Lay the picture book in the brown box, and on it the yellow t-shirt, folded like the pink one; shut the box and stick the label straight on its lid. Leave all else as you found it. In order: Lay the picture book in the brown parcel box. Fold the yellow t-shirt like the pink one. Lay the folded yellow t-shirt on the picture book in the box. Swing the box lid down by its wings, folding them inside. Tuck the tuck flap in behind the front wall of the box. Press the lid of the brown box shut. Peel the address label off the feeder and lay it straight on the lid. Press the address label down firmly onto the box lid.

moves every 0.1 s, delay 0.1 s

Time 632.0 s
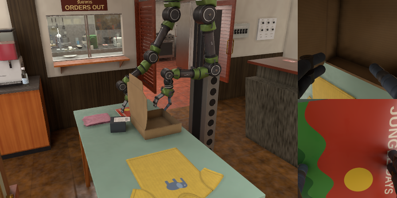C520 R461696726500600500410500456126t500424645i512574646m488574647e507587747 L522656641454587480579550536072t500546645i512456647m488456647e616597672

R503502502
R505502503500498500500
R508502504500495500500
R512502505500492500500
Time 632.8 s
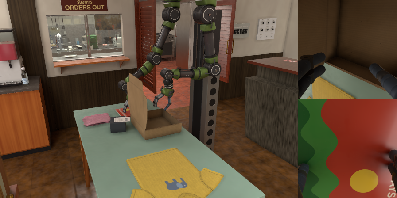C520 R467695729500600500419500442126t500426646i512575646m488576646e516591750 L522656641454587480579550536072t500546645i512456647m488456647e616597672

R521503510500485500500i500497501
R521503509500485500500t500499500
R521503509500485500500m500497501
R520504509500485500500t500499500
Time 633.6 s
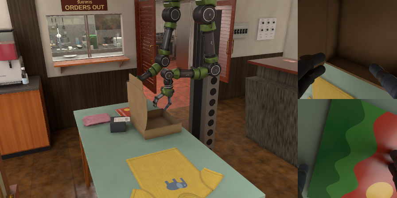C520 R478696734499600499442498419126t500425646i512577646m488576646e533598757 L522656641454587480579550536072t500546645i512456647m488456647e616597672

R520503509501485499500i500493502m500495502
R521503509501485499500m500495502
R521503509502485499500i500493503
R521503509502485499500m500494503
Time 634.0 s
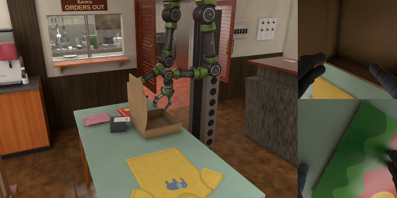C520 R483696736498600498456498410126t500425646i512575646m488575646e541599761 L522656641454587480579550536072t500546645i512456647m488456647e616597672

R521503509502485499500
R521504510502485498500i500493503
R521504510502485498500
R521503510502484498500i500492503m500493502
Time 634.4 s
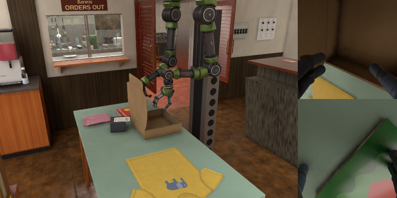C520 R489696739499600498472497404126t500425646i512576646m488576646e548599765 L522656641454587480579550536072t500546645i512456647m488456647e616597672

R522503510503484499500
R522504510503484499500i500492503m500493502
R521504510503485499500i500492503
R522504510503485499500m500494502
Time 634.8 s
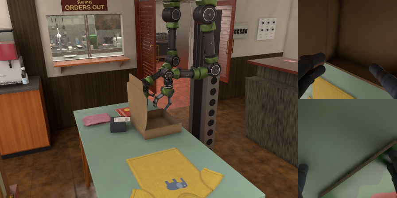C520 R495696741499600498489497401126t500425646i512575646m488574646e555599770 L522656641454587480579550536072t500546645i512456647m488456647e616597672

R522503510503485499500
R521503510503484499500i500493502
R520503510503484499500i500503499m500492503
R520503510503484499500i500506498m500493503
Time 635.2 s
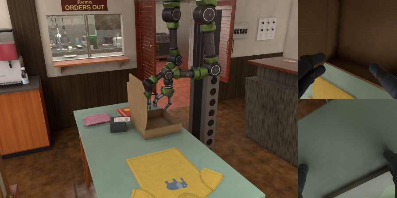C520 R502697744500600499506499400126t500425646i512568649m488570648e561598775 L522656641454587480579550536072t500546645i512456647m488456647e616597672

R518501508501485500500m500502500
R518501508501486500500m500505499
R518502508500486500500
R516503507500487500500m500502499
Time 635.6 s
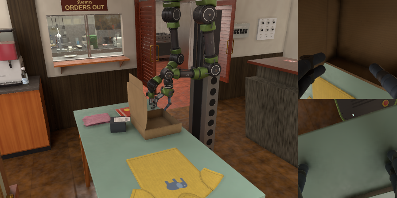C520 R508697747500600500526500403126t500425646i512574647m488574647e565597781 L522656641454587480579550536072t500546645i512456647m488456647e616597672

R515504506500488500500m500501499
R512505505500490500500
R510505505500492500500
Ri500499500
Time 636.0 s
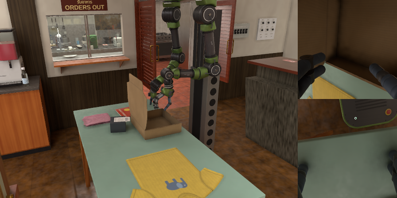C520 R511698748500600500536500407126t500424645i512575646m488575646e568596785 L522656641454587480579550536072t500546645i512456647m488456647e616597672

R506504503
Ri500498500
R504504503i500497501m500498501
Rt500502501
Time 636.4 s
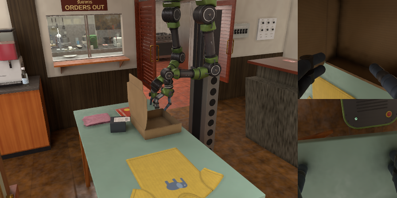C520 R512698749499600500538500407126t500424645i512576646m488575646e568596786 L522656641454587480579550536072t500546645i512456647m488456647e616597672

hold
R502499503t500503501i500496502m500497501
R500492502501500499500
R493483499
R482476495500499500500m500499501
R472477491499499502500t500499500i500501500m500501500
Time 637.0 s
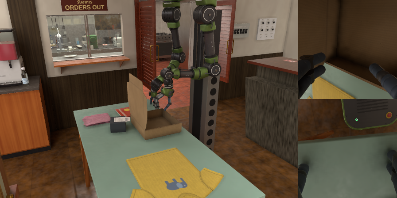C520 R511695749500600500538500408126t500426646i512572647m488573647e569596786 L522656641454587480579550536072t500546645i512456647m488456647e616597672

R463482487498500505500
R457488484497500507500i500502499
R454493482497501507500
R453496481497500507500
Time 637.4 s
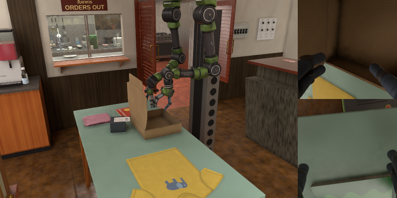C520 R496689743494600497538500408126t500425646i512574647m488574647e566597780 L522656641454587480579550536072t500546645i512456647m488456647e616597672

R452497481497500506500
R453497481497500506500
R452497481497501505500
R452497481497501505500
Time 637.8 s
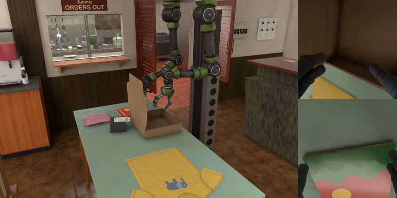C520 R481688737488599494538499408126t500425646i512574646m488574647e557599771 L522656641454587480579550536072t500546645i512456647m488456647e616597672

R452498481498500505500
R452498481498500505500
R453498481498500504500
R453498480498500504500
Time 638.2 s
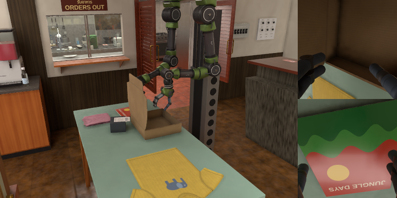C520 R462687730482598491538498407126t500425646i512574646m488574647e545599763 L522656641455587480579550536072t500546645i512456647m488456647e616597672

R453498481498500504500 L501499500
R452498481498500504500
R453498481498501504500
R454499482498501504500
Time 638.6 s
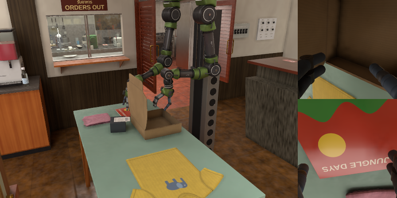C520 R448687723479597489538498408126t500425646i512574646m488574647e531597754 L522656641454587480579550536072t500546645i512456647m488456647e616597672

R458499483
R464499485499500503500
R471498488
R481499492499500502500
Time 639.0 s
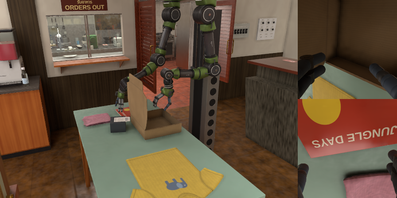C520 R432687717475596488537498407126t500425646i512574646m488574647e518591747 L522656641455587480579550536072t500546645i512456647m488456647e616597672

hold
hold
hold
R501499501
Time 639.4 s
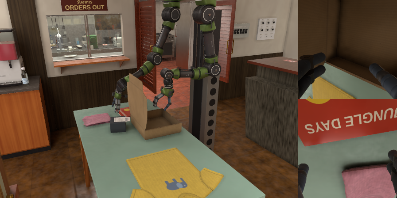C520 R429687716474596487537497407126t500425646i512574646m488574647e515590745 L522656641454587480579550536072t500546645i512456647m488456647e616597672

hold
hold
R500499501
hold
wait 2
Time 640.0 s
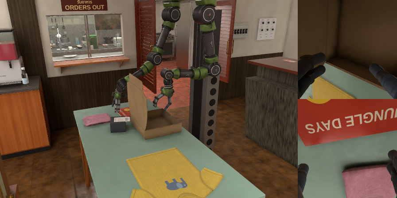C520 R429687716474596487537497407126t500425646i512574646m488574647e515590745 L522656641454587480579550536072t500546645i512456647m488456647e616597672

R501501501 L501500501
R501506501e499507500 L501506501e499507500
R501513500e499515500 L501514501e499516500
R501521500e500523500 L501521500e499523500
R501523500e500525500 L501523500e499526500
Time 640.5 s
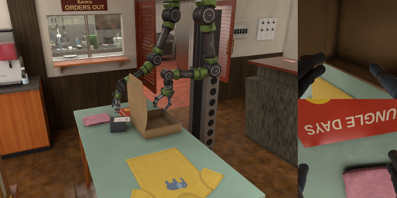C520 R429690716474596487537497407126t500425646i512574646m488574647e515594745 L522659641455587480579550536072t500546645i512456647m488456647e616601672

R501520500e500521500 L501520500e499522500
Re499513500
hold
R501500501
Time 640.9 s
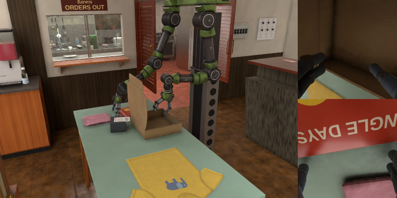C520 R429696716474596487537497407126t500425646i512574646m488574647e515600745 L522665641454587480579550536072t500546645i512456647m488456647e616607672

hold
hold
hold
R502500498 L500500500
R505500496
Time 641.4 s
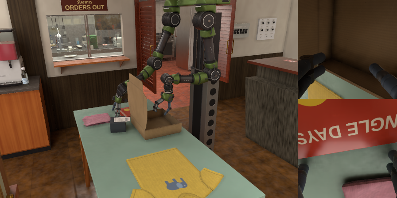C520 R429696716474596487537497407126t500425646i512574646m488574647e515600745 L522665641455587480579550536072t500546645i512456647m488456647e616606672

R510500497
R515499500
R518499504499501500500
R520499507
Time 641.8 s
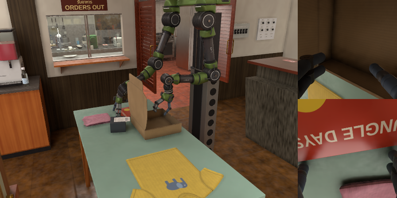C520 R433697715474596487537497407126t500425646i512574646m488574647e519601747 L522665641455587480579550536072t500546645i512456647m488456647e616607672

R521500509500501500500
R521500509500501500500
R521500509
R521500509500501500500t500500499
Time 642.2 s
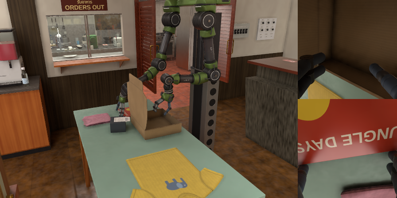C520 R440696718474596487536497407126t500425646i512574646m488574647e526605751 L522665641455587480579550536072t500546645i512456647m488456647e616607672

R521500510500501500500
R521499510i500499500
R521499509500501500500
R521499509
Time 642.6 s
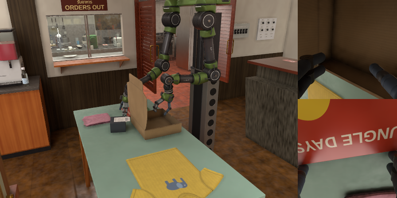C520 R446696721474596487535497406126t500425645i512574646m488574647e534607756 L522665641455587480579550536072t500546645i512456647m488456647e616607672

R521500509500501500500
R521500509
R521500509500501500500
R521500510500501500500t500499501
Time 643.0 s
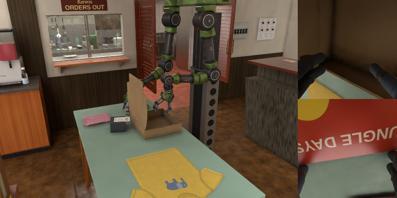C520 R454696725474596487534497406126t500425645i512573646m488574647e540608760 L522665641454587480579550536072t500546645i512456647m488456647e616607672

R521500510i500501501
R521499509500501501500
R521500509
R521500509500501500500t500501500
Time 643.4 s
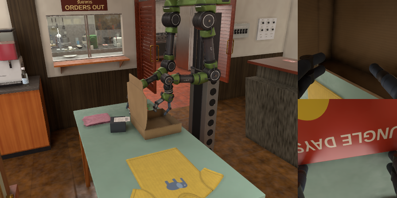C520 R460696727473596488533497406126t500424646i512575647m488574647e547609764 L522665641455587480579550536072t500546645i512456647m488456647e616607672

R521500509i500499500
R521500510
R521499510
R521499510
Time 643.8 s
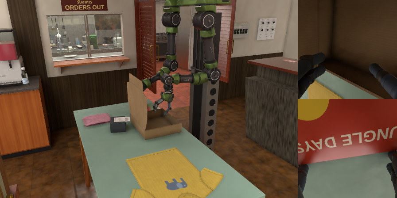C520 R467697731474596488533497405126t500425646i512574647m488574647e552609768 L522665641455587480579550536072t500546645i512456647m488456647e616607672

R521500509500501500500
R521500509t500500499i500499499
R520500509
R518499508
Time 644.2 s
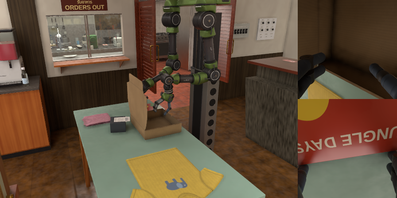C520 R474697734473596488532497405126t500425645i512573647m488574647e558608772 L522665641455587480579550536072t500546645i512456647m488456647e616607672

R515499507
R512499505i500501500
R508500504
hold
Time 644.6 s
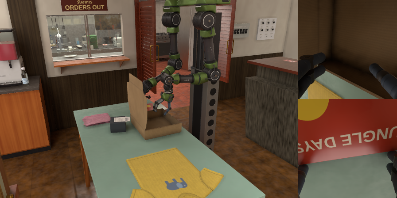C520 R478696736473596488532497405126t500425645i512573646m488574647e561608775 L522665641454587480579550536072t500546645i512456647m488456647e616607672

hold
Rt500499501
hold
hold
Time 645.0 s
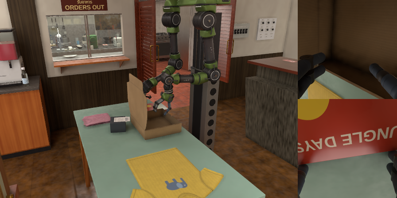C520 R479697736473596488532497405126t500424645i512574646m488574647e561608775 L522665641454587480579550536072t500546645i512456647m488456647e616607672

R499491500500503500500t500510500i500491501m500492500
R497482500500505500500t500513500i500487501m500488500
R496471502500508500500i500488500m500489499
R496466505499509500500t500509499i500490499m500490499
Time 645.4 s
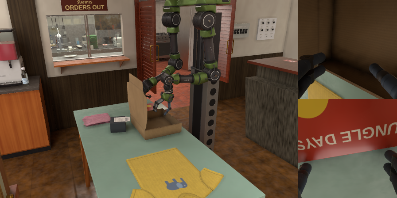C520 R478693736473596489528497404112t500435646i512564647m488564647e561608775 L522665641454587480579550536072t500546645i512456647m488456647e616607672

R497470508494511499500t500510499i500490499m500489499
R497479509488511497500t500511500i500489500m500488500
R498485512484511496500t500511500i500488500m500487500
R498487514483511496500t500512500i500488500m500487500
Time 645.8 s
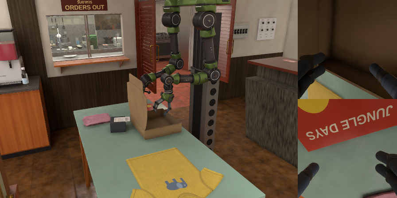C520 R477684739474595484516488402087t500447646i512551647m488551646e565607776 L522665641454587480579550536072t500546645i512456647m488456647e616607672

R498487518483511496500t500511500i500489500m500489500
R498486520483511496500t500505500i500495500m500495500
R498486523483511496500t500505500i500496500m500497500
R498486524483512497500t500506500i500496500m500496500
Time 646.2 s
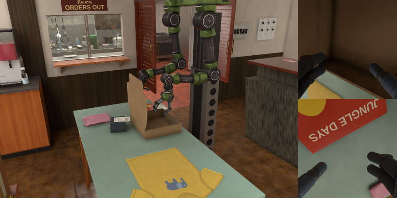C520 R476679744476592468502468405066t500457646i512540647m488540646e571606773 L522665641454587480579550536072t500546645i512456647m488456647e616607672

R498487525483512497500t500516498i500488499m500488499
R499488526483511496500t500503500i500497500m500497500
R499488527483511496500t500497500i500502500m500502500
R499489528484511496500
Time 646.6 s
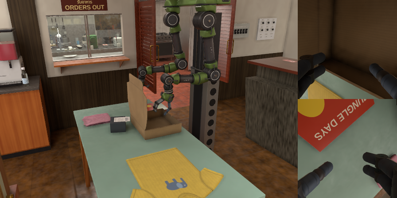C520 R475674754474584452486447416052t500465645i512535646m488534646e572606766 L522665641454587480579550536072t500546645i512456647m488456647e616607672

R499491527484511496500
R499493527484511497500
R500495526484512498500
R502497525486513500500
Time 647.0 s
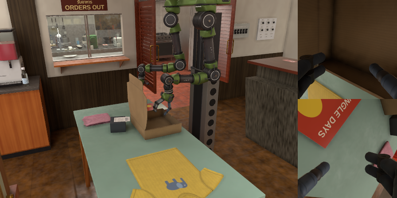C520 R474672761471575441475435429058t500462645i512537646m488537646e569607761 L522665641454587480579550536072t500546645i512456647m488456647e616607672

R503498524488515502500
R504498524491517505500
R506498525493518507500
R507499525493518507500
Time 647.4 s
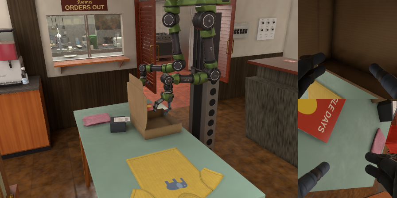C520 R475671771455564438465423446059t500462645i512537646m488537646e569606756 L522665641455587480579550536072t500546645i512456647m488456647e616607672

R507499525493518508500
R507500525493518508500
R508500525494518508500
R509499526494518507500
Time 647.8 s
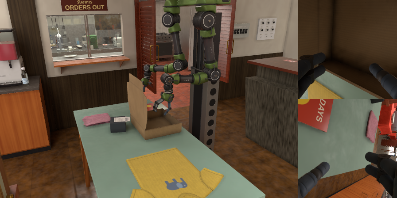C520 R477670779439555443462417459059t500462645i512537646m488537646e569605750 L522665641454587480579550536072t500546645i512456647m488456647e616607672

R510499526494518507500
R510500526493518507500
R509500525493518507500
R509501523494516507500
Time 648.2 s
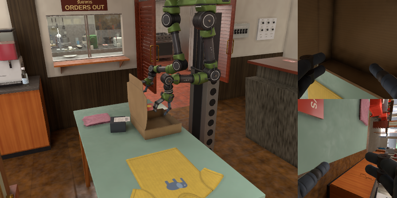C520 R479670789422544456463410476059t500462645i512537646m488537646e567605744 L522665641454587480579550536072t500546645i512456647m488456647e616607672

R508500519495513505500
R507500514497510504500
R504500509498506502500
hold
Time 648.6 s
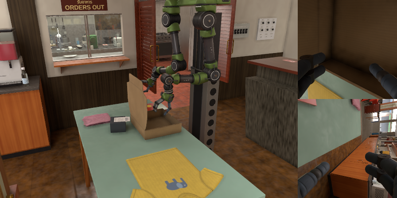C520 R481670794415538464465408485059t500462645i512537646m488537646e564605742 L522665641454587480579550536072t500546645i512456647m488456647e616607672

hold
hold
hold
B496505500
B489513500
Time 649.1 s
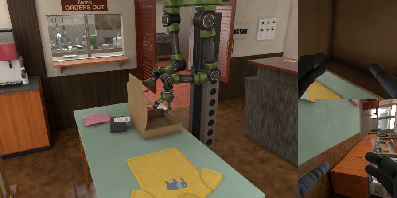C520 R482670795414538465465407486059t500462645i512537646m488537646e565605742 L522665641455587480579550536072t500546645i512456647m488456647e616607672

B480523500
B473532501
R506496497 B467540501
B463546501
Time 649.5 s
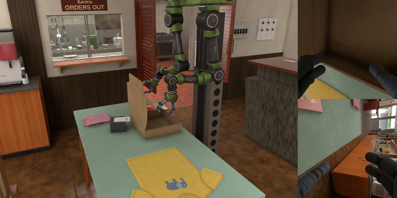C520 R497670788414538465465407486059t500462645i512537646m488537646e580604734 L537665634455587479579550536072t500546645i512456647m488456647e632606665

B459549501
B458550501
B458550501
B460548501
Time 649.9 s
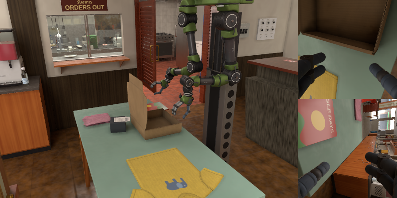C520 R522670775414538465465407486059t500462645i512537646m488537646e605605722 L563665621455587479579550536072t500546645i512456647m488456647e656607653

B463544501
B468539501
B474532500
B482523500
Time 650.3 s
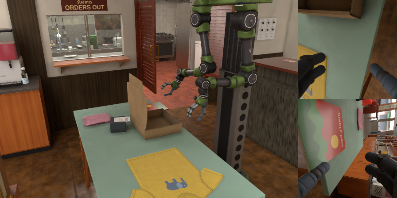C520 R540669766414538464465407485059t500462645i512537646m488537646e624605713 L582665612454587479578550537072t500546645i512456647m488456647e676607643

B490513500
hold
R496502502500500500500
hold
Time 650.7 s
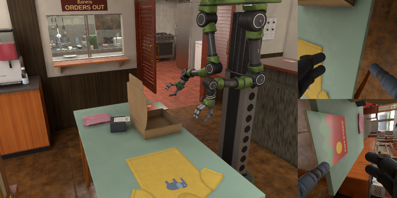C520 R545670764414538464465407485059t500462645i512537646m488537646e628605711 L587665610454587479579550536072t500546645i512456647m488456647e680607641

R500500500
hold
hold
R503505499500500501500
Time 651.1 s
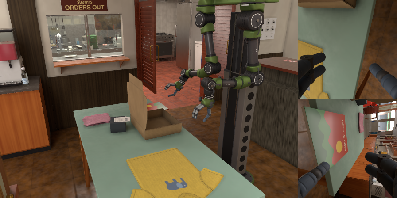C520 R545670764414538465465407485059t500462645i512537646m488537646e628605711 L586665610455587479579550537072t500546645i512456647m488456647e680607642

R503512500499500502500
R504522500498500504500
R504528500498500505500
R505534499497500507500
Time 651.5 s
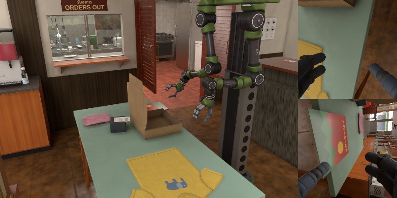C520 R546675763413534464468406487059t500462645i512537646m488537646e626605712 L586665610455587479579550537072t500546645i512456647m488456647e680607642

R505537498497501507500
R503539498497501508500
R500539498497501507500
R494536497498500506500
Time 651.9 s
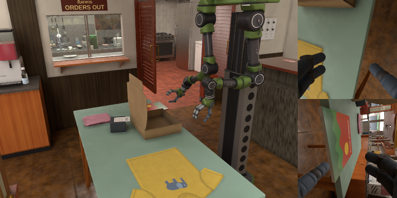C520 R547687763410525463477403491059t500462645i512537646m488537646e621607718 L586665610455587479579550537072t500546645i512456647m488456647e680607642

R490532495498500505500
R488524494499500504500
R489517494499500503500
R493509496
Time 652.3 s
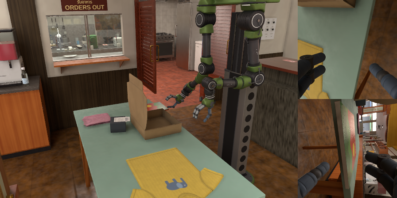C520 R543697761409518463483402493059t500462645i512537646m488537646e618608727 L586665610455587479579550536072t500546645i512456647m488456647e680607642

hold
hold
hold
hold
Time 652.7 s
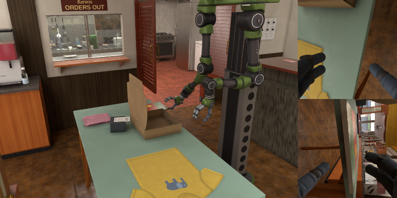C520 R542699760409517463484402493059t500462645i512537646m488537646e617609728 L586665610455587479579550536072t500546645i512456647m488456647e680607642

hold
R500500500
R499500500
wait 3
R497500499499500501500t500504500i500496500m500496500
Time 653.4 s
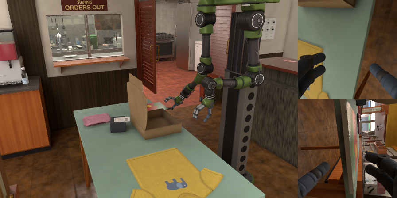C520 R541699760409517463484402493059t500462645i512537646m488537646e617609729 L586665610455587479579550536072t500546645i512456647m488456647e680607642

R492500497499500502500t500505500i500495500m500495500
R486500494499500503500t500505500i500495500
R483501492499500504500t500505500i500495500m500495500
R481501491498500504500t500505500i500495500m500496500
